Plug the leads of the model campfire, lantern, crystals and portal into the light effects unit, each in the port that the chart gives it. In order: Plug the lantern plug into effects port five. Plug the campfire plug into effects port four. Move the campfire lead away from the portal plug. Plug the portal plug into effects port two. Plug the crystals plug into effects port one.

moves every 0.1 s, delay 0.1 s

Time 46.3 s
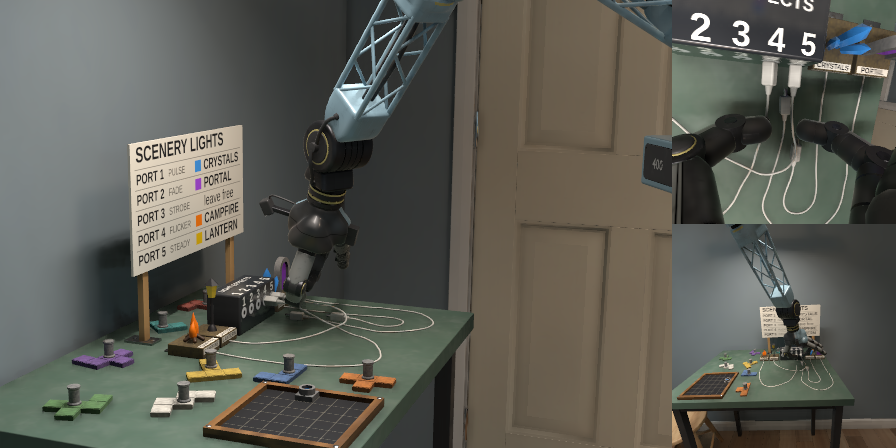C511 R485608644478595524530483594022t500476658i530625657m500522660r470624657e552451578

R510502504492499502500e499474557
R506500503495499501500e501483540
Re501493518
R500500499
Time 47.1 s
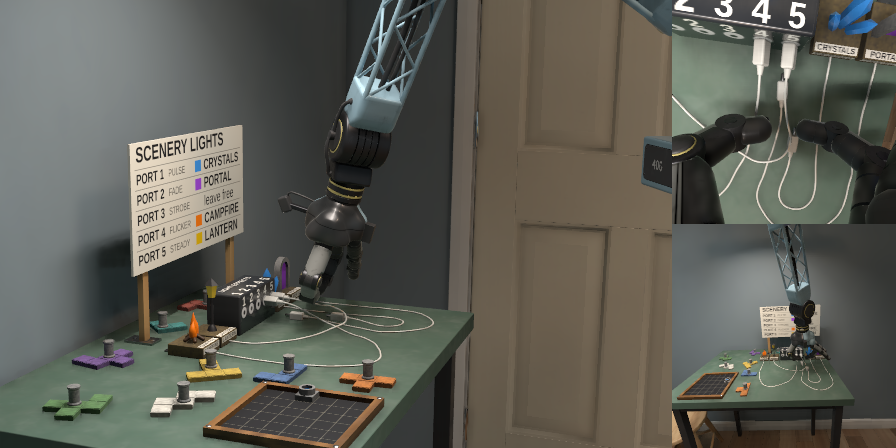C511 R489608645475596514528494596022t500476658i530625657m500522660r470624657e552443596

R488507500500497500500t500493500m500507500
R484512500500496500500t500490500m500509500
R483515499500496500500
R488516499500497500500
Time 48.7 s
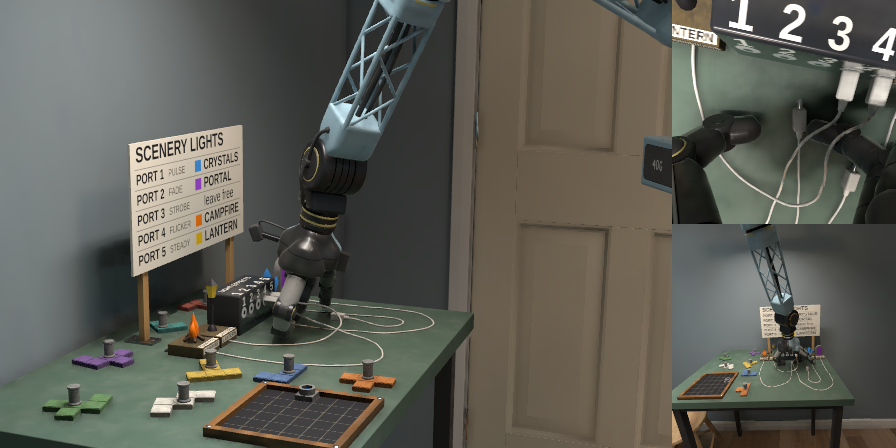C511 R478617629475596512522494597043t500466657i530625657m500532660r470624657e548455583

R506493526e498492523
R507495532e497491528
R507495532e498492527
R505491520e501492516
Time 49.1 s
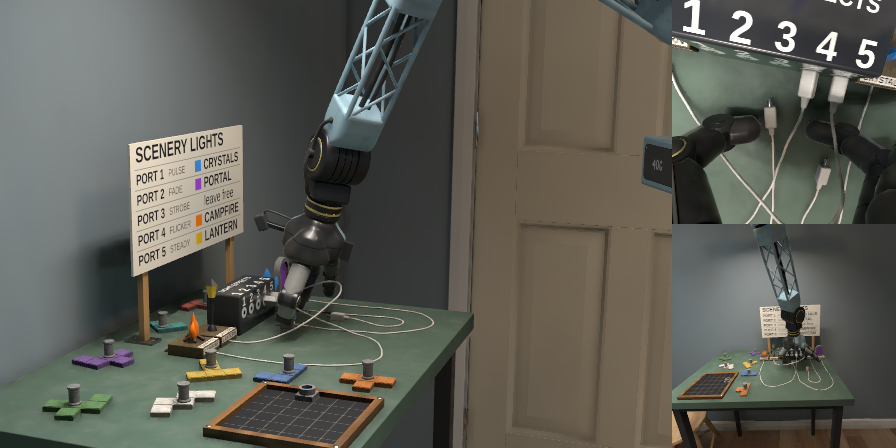C511 R480614640474596512522493597042t500466657i530625657m500531660r470624657e547450593

R502487507e505492500
R501488497500498500500e506492495
R502495491500495500500e504493501
R502499490500492500500e503493507
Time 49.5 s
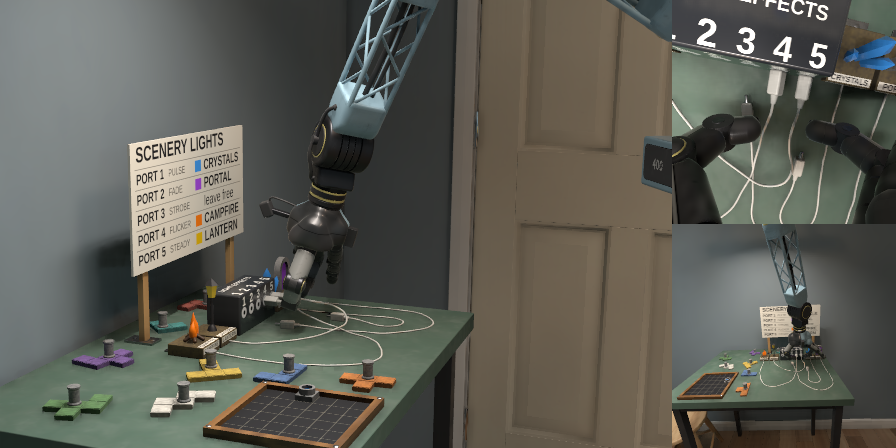C511 R481609642474596511520494598042t500466657i530625657m500531660r470624657e549447594

R502499490500491500500e503493509
R502499489500492500500e503493510
R502499489500492500500e503493511
R502499491500492500500e502493512
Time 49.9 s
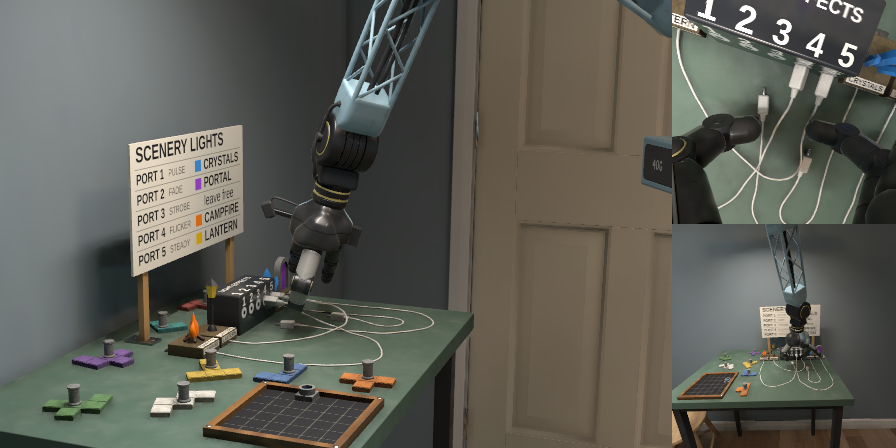C511 R482609638473596508509494599042t500466657i530625657m500531660r470624657e550444597

R502499492500494500500e502493513
R501500494500496500500e501495511
Re501498506
hold
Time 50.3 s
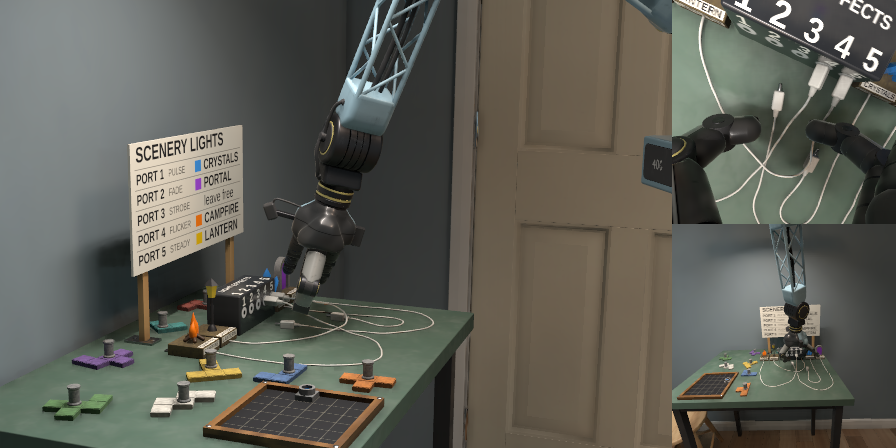C511 R483609635472596506499493600042t500466657i530625657m500531660r470624657e551442602

hold
Rt500501500
R498503498500503499500t500505500m500496500
R495505496500506499500t500506500m500495500
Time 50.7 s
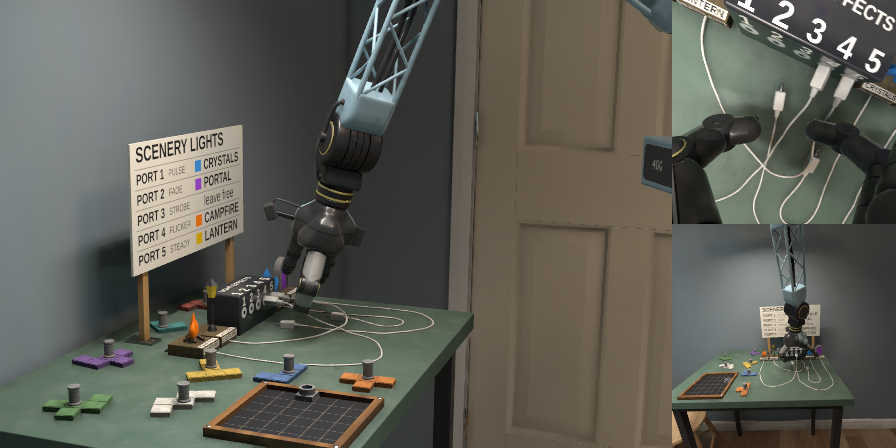C511 R482609635472596506501494600040t500467658i530625657m500531660r470624657e551443600

R493507494500508500500m500495500
R492508495500509500500t500504500m500495500
R493507496500508500500m500495500
R494507495501506500500t500503500
